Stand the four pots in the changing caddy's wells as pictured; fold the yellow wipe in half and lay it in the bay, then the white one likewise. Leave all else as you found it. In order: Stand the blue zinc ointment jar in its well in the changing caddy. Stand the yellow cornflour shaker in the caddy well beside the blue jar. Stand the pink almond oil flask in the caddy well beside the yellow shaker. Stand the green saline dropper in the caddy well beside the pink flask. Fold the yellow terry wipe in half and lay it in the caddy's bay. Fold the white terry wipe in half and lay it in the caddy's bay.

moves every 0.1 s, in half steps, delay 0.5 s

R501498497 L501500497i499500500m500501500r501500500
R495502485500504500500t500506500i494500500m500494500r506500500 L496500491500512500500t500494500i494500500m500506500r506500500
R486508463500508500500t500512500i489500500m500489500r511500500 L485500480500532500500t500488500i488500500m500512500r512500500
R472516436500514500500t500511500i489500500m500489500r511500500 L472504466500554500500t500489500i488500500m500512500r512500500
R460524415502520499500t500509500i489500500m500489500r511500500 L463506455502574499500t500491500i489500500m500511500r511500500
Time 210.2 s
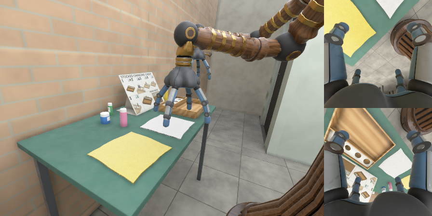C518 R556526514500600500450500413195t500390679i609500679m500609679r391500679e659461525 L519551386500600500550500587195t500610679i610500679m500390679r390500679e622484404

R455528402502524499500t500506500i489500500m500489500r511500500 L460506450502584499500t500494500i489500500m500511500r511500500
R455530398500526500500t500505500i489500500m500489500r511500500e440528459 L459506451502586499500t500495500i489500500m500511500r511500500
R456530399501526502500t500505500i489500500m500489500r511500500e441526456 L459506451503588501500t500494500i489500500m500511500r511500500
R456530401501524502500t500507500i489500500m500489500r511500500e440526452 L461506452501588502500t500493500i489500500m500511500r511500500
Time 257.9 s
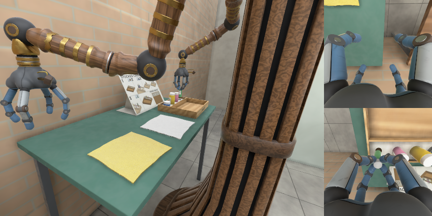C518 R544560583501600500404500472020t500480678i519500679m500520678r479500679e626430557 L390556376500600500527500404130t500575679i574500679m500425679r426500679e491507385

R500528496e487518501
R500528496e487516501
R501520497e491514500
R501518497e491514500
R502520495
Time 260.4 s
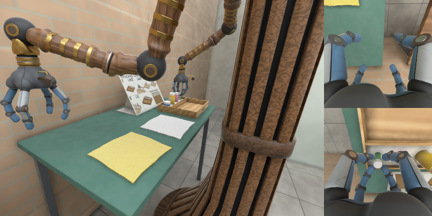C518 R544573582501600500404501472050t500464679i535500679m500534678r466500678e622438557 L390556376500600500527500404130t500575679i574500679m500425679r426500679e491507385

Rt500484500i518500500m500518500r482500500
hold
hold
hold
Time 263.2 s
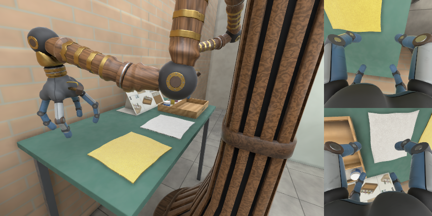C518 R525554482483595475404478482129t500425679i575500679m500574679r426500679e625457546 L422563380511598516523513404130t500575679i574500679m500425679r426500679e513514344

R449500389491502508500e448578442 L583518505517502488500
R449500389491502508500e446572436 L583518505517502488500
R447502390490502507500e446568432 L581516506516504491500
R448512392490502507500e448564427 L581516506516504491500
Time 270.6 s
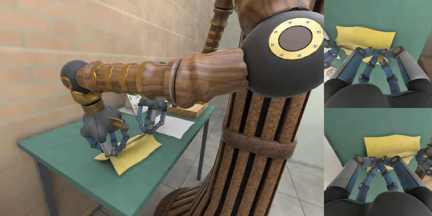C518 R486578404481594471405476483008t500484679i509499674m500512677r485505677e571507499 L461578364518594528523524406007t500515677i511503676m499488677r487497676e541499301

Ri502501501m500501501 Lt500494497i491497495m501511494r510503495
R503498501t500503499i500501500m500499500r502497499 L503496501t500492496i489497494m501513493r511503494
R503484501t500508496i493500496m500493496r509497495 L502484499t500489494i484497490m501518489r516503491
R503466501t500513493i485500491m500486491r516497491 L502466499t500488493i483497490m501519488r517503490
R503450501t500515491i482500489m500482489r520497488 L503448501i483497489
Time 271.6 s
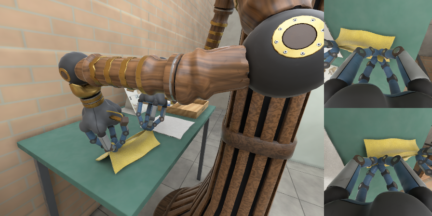C518 R486571403481594471405476483002t500487678i510499675m499509675r485505677e571507500 L461571364518594528523524406007t500515677i511503676m499488677r487497676e542498300

R503480501 L501480502
hold
L503498501
hold
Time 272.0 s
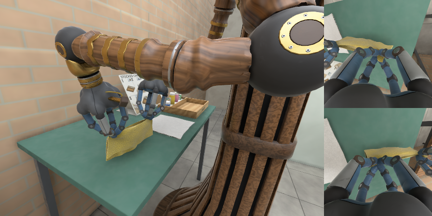C518 R486558403481594471405475483002t500487678i510499675m499509675r485505677e570507499 L461558364518594528523524406007t500515677i511503676m499488677r487497676e542498299

hold
B498500500
B491498500
B479494500
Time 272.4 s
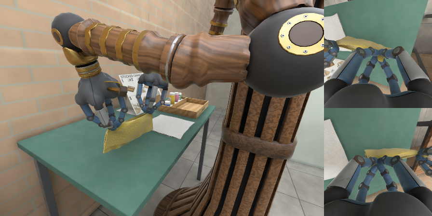C518 R486555403481594471405476483002t500487678i510499675m499509675r485505677e570507498 L461555364519594529523524406007t500515677i511503676m499488677r487497676e542499300

R507496501500500500500 B466491500
B455488500
R511496500 B447486501
B442485501
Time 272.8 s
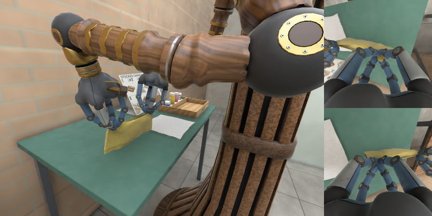C518 R487555403482594471404476483002t500487678i510499675m499509675r485505677e571507498 L461555364519594529523524406007t500515677i511503676m499488677r487497676e543499299

B440485500
B441485500
B445486500
B451487501
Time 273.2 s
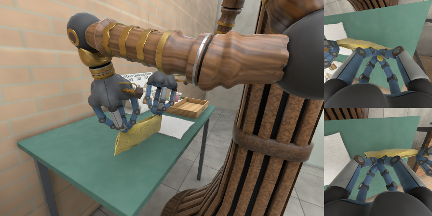C518 R503555399482594471404476483002t500487678i510499675m499509675r485505677e590507493 L477555360519594529523524406007t500515677i511503676m499488677r487497676e562498294

B460489501
B470492500
B482496500
hold
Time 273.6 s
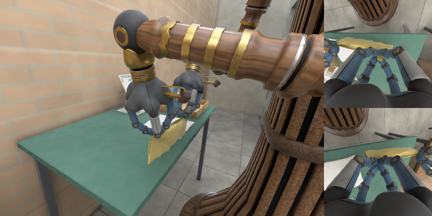C518 R530555392482594471405476483002t500487678i510499675m499509675r485505677e616508486 L504555352518594529523525406007t500515677i511503676m499488677r487497676e588499288

hold
hold
hold
hold
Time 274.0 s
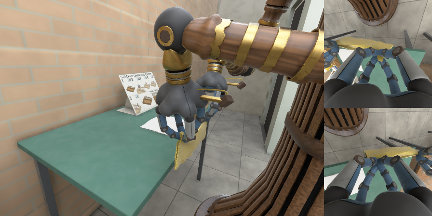C518 R547554387481594471405475482002t500487678i510499675m499509675r485505677e630507482 L522554348518594529523525406007t500515677i511503676m499488677r487497676e602499284

hold
R504498500 B500500500
L501500502
R505500517 L505500517
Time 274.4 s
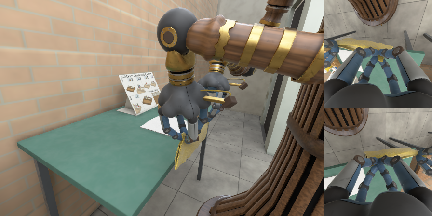C518 R545555388482594471404476482002t500487678i510499675m499509675r485505677e629508482 L520555348519594529524524406007t500515677i511503676m499488677r487497676e601499284

R517500538 L515498539
R528500564 L527498562
R537500584e534460588 L538498582500498500500
R540498596500498500500e545452592 L542498591
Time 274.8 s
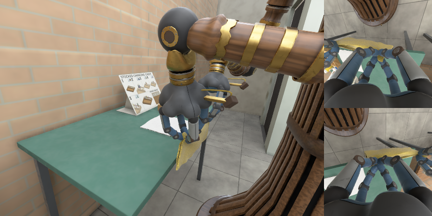C518 R546555387482594471405476482002t500487678i510499675m499509675r485505677e629508482 L521554348518594529524525406007t500515677i511503676m499488677r487497676e602499284

R541498598e550446589 L544498594
R541500598e555440585 L542500595
R541502598499498498500e559436579 L542500595500498500500
R541500598e561432574 L543500597
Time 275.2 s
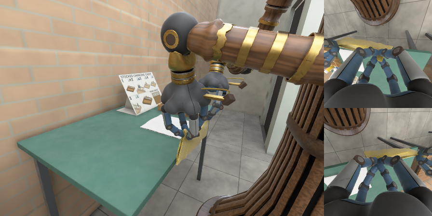C518 R550555398481594471405476483002t500487678i510499675m499509675r485505677e634501497 L524555358518594529524524406007t500515677i511503676m499488677r487497676e601500287

R541500598500498500500e562428567 L543498597
R541500598e563426558 L543498597
R541500598502498499500e562424551 L542500595503498501500
R541500598e560424546 L542500595
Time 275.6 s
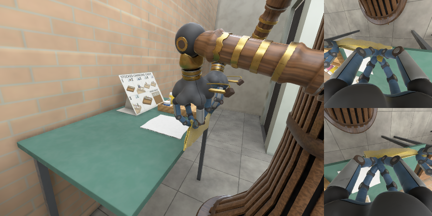C518 R559555422482594471405476482002t500487678i510499675m499509675r485505677e646488516 L535555382518594529525524406007t500515677i511503676m499488677r487497676e598503292

R538500597500498500500e555422541 L540500596500498500500
R538502597e553420536 L540500596
R540500596e549418531 L539498594
R540500596500498500500e544420526 L541498593
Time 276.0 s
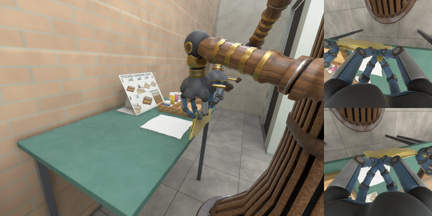C518 R567555441482594471405475481002t500487678i510499675m499509675r485505677e660472529 L542555401518594529525524406007t500515677i511503676m499488677r487497676e592508301

R540500596 L541500593502498499500
R540498596 L541500593
R540498596502498499500 L539500594
R540500596 L540500596
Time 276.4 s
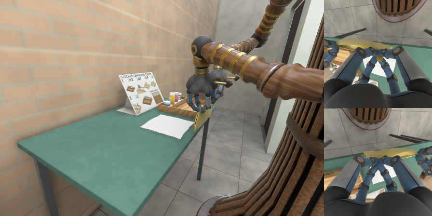C518 R575555464482594470405475480002t500487678i510499675m499509675r485505677e673454537 L551555423517594529527524407007t500515677i511503676m499488677r487497676e587512315

R538500597500498500500 L542500595502498499500
R538498597 L541498593
R539498594 L541498593501498502500
R541500593 L541498593
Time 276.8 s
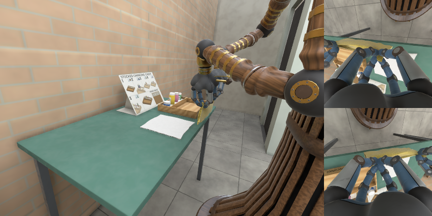C518 R584555485482594470405475479002t500487678i510499675m499509675r485505677e681437542 L560555445517594529527524407007t500515677i511503676m499488677r487497676e582515331

R540500596502498499500 L541498593502498499500
R538498592 L538500592
R536498587 L536500587m501519488
R530498572 L531498570
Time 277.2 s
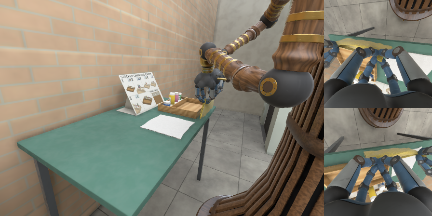C518 R593556508483594470406475478002t500487678i510499675m499509675r485504677e685423543 L569556466517594529528524407007t500515677i511503676m499488677r487497676e578514349

R523498551500498500500 L522498549
R514498527e500500500 L511498526
Re498500501 L503498507
hold
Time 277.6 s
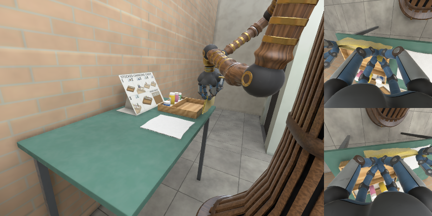C518 R601556529483594470406475477002t500487678i509499675m499508675r485504677e690419542 L578556488516594529529524407007t500515677i511503676m499489677r487497676e576511367

hold
hold
hold
hold
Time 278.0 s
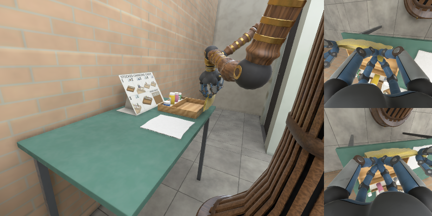C518 R605556539483594469406475476002t500487678i509499675m499508675r485504677e692419541 L582556498516594529529524407007t500515677i511503676m499489677r487497676e575509374

R500498496 L498498495
hold
hold
hold
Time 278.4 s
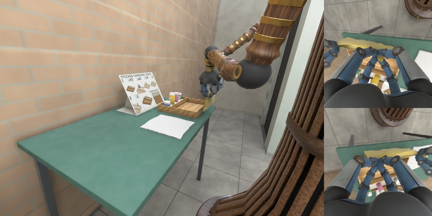C518 R605556539483594469406475476002t500487678i509499675m499508675r485504677e692419541 L582556498517594530529524407007t500515677i511503676m499489677r487497676e575509374

hold
L501500497
hold
hold
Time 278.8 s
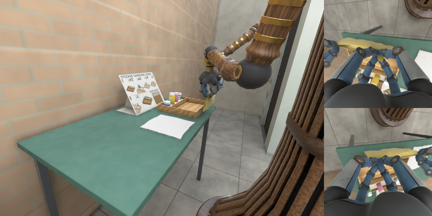C518 R605556539483594469406475476002t500487678i509499675m499508675r485504677e692419541 L582556497517594530529524407007t500515677i511503676m499489677r487497676e575509374

hold
hold
R484510507 L483508505500498500500
R462520519502500499500 L463520516
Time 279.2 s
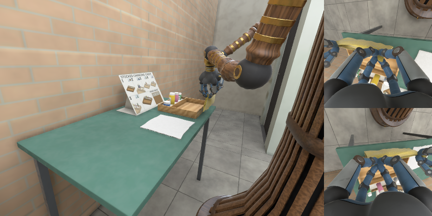C518 R605556539483594469406475476002t500487678i509499675m499508675r485504677e692419541 L582556498517594530529524407007t500515677i511503676m499489677r487497676e575509374

R450528524e449534518 L449530523
R447532528e445534518 L446532526
R448536525e447542513 L450536524
R453536523e449542509 L451536522e493490529
R457538521e450542507 L456540519e493488529
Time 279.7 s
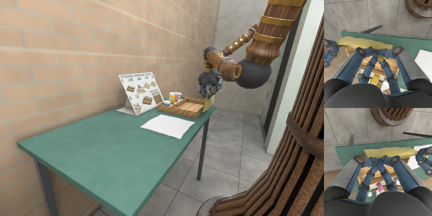C518 R601558541483594470406475476002t500487678i509499675m499508675r485504677e688423542 L578558499516594530530524408007t500515677i511503676m499489677r487497676e574508375

R461540521e459556496 L461542520
R465538520e472564486 L462538517
R468532516e471552489 L467530515
R472528515 L471528513
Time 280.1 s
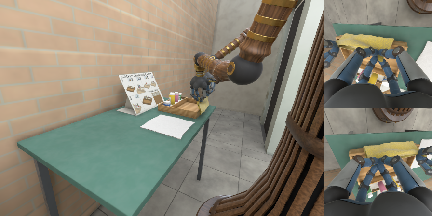C518 R589567547484594469406476476002t500487678i509499675m499508675r485504677e676431546 L566567505517594529530524408007t500515677i511503676m499489677r487497676e572506381

R473526514 L469526514
R471526513 L468526512
R472524515 L469526514
R473524514 L473524512
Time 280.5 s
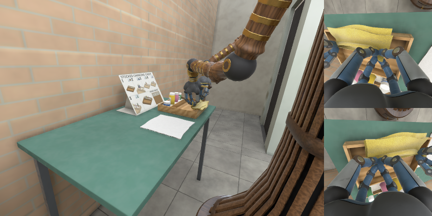C518 R580576552484594469406476476002t500487678i509499675m499508675r485504677e668443544 L558576510517594529530524408007t500515677i511503676m499489677r487497676e569503387

R477520512 L476520510
R487510506 L485512505
hold
R501498497
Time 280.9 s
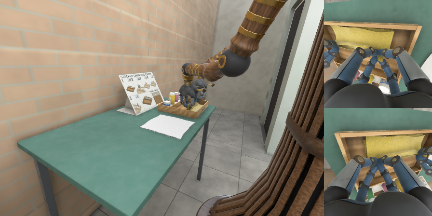C518 R574582555484594469406476476002t500487678i509499675m499508675r485504677e660449543 L551582513517594530530524408007t500515677i511503676m499489677r487497676e566500392

hold
hold
Rt500512493i488501492m501488492r517496490 Lt500490494i485497490m501517489r515503491
Rt500502496i498501497m501499497r506496495 Lt500498497i496497496m501505495r505503496
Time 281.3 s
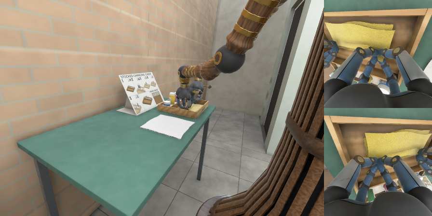C518 R571585557484594470406476476002t500487678i509499675m499508675r485505677e656452543 L548585515517594530530524408006t500515677i511503676m499489677r487497676e564498395

Rt500488500i514501502m501514502r491496500 Lt500510501i512497501m501489500r490503501
Rt500485501i521502504m501522504r484496502 Lt500515502i519497503m501481502r483503503
Rt500483502m501523505r483496503 Lt500516503i521498504m501480503r481504504
Rt500489502m500514503 Li513499502m500486502r487502502
Rt500495501m500505501r496499501 Li505500501m500495501r495500501
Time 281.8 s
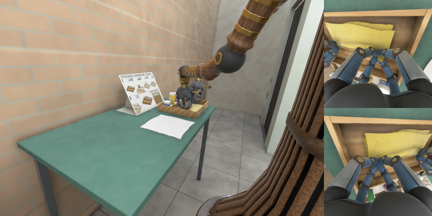C518 R571585557484594470406476476002t500487678i510498675m499509675r485505677e656452543 L548585515516594530530524408007t500515677i511503676m499488677r487497676e564498395

Lt500502500
R496498500m500499500 L496498502i499500500m500501500r501500500
R484498507503500501500r501500500 L484498509r501500500
R471500513e464506503 L473500514m500501500
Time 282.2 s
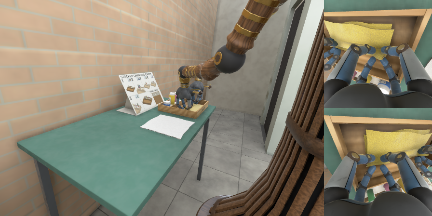C518 R571585557484594470406476476042t500469678i529500678m500531679r469500679e656452543 L548585515516594530530524408042t500531679i531500679m500469679r469500679e564498395

R465498515e456504504 L468500516
R469492514t500501500 L471492513t500499500
R484478507 L483478505
R497466499 L496466500
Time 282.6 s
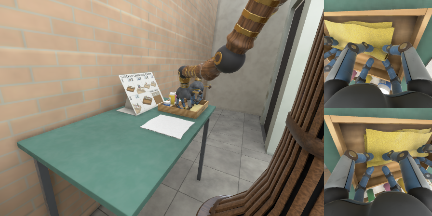C518 R570585558484594470406476476043t500468679i531500679m500531679r469500679e654453543 L547585516516594530530524408044t500532679i531500679m500468679r468500679e563497397

R503456497 L503458497
R503452497 L503454497
R501446497e510468513 L501446497
R499452498e507472510 L499452498
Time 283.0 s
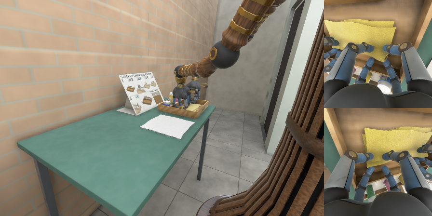C518 R563584561483594471406476476042t500469679i531500679m500531679r469500679e648452544 L541584520517594530530524408043t500532679i531500679m500469679r469500679e560493401

R499472498e502488504 L501474497
Re496502500
L501498497
hold
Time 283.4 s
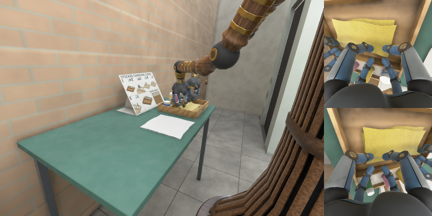C518 R564575561483594471406476476042t500469679i531500679m500531679r469500679e653445547 L541575520516594530530524408043t500531679i531500679m500469679r469500679e561495399

hold
hold
R502496495
L503496497
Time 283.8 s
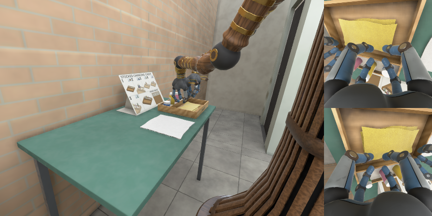C518 R563570561483594471406476476042t500469679i531500679m500531679r469500679e653443547 L541570520516594530530524408043t500531679i531500679m500469679r469500679e561495399

hold
hold
hold
R490486476498500501500t500496500i504500500m500504500r496500500 L493488479502500499500t500504500i505500500m500495500r496500500
R479474452496500502500t500490500i510500500m500510500r490500500 L483476457504500498500t500510500i510500500m500490500r490500500
